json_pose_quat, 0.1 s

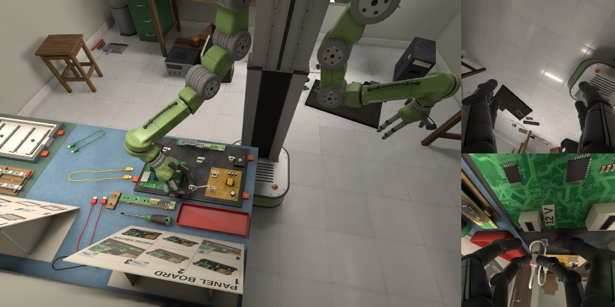R 469 -306 39, 18 59 -78, -98 18 -10, 44, tips 18 -30 130, 18 30 131, -18 3 140, -18 -17 146. L 125 524 141, -17 20 -96, 35 -90 -25, 126, tips 18 74 147, 18 -74 147, -18 -74 147, -18 74 147. Base. Camera 805 -94 825, -55 -7 -83, -14 99 1
{"right": {"position": [0.469, -0.306, 0.039], "rotation": [0.280, -0.618, 0.714, 0.174], "gripper": 0.044, "thumb": [0.018, -0.030, 0.130], "index": [0.018, 0.030, 0.131], "middle": [-0.018, 0.003, 0.140], "ring": [-0.018, -0.017, 0.146]}, "left": {"position": [0.125, 0.524, 0.141], "rotation": [0.116, -0.974, -0.185, 0.067], "gripper": 0.126, "thumb": [0.018, 0.074, 0.147], "index": [0.018, -0.074, 0.147], "middle": [-0.018, -0.074, 0.147], "ring": [-0.018, 0.074, 0.147]}, "base": [0.000, 0.000, 0.000]}

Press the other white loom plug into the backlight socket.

{"right": {"position": [0.467, -0.304, 0.033], "rotation": [0.275, -0.619, 0.715, 0.176], "index": [0.018, 0.030, 0.130], "middle": [-0.018, -0.011, 0.133], "ring": [-0.018, 0.002, 0.138]}, "left": {"position": [0.126, 0.523, 0.141]}}
